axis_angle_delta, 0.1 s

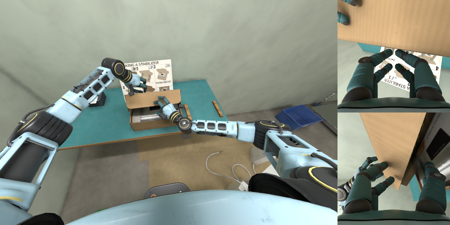R 561 -16 243, 85 52 -9, -10 0 -99, 74, tips 18 -19 133, 19 71 129, -19 75 125, -19 -6 129. L 655 64 275, 35 -38 -86, 14 93 -35, 4, tips 18 10 131, 19 -10 131, -19 -10 131, -19 11 131. Base. Head -9 53. Camera 124 -12 722, 59 -9 -80, -15 -99 0

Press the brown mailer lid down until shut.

right position: -0.8 0.3 -1.7; rotation: -0.03 1.00 0.06 8.4; gripper: 8.3; thumb: 0.0 0.1 0.0; index: 0.0 1.1 -0.6; middle: 0.0 0.5 -0.2; ring: 0.0 0.1 0.0
left position: -1.3 0.1 -1.2; rotation: -0.26 0.94 -0.23 0.2; gripper: 0.5; thumb: 0.0 0.0 0.0; index: 0.0 0.0 0.0; middle: 0.0 0.0 0.0; ring: 0.0 0.0 0.0
base: 0.0 0.0 0.0
